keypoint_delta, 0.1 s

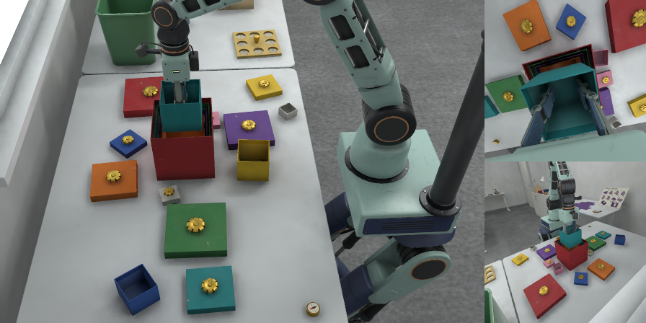R -154 885 1056, 0 100 -1, -5 1 100, 51. Base. Camera 1857, 0 71 70, 100 0 0

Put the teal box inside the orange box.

R499520499500501498500499506 B500500500
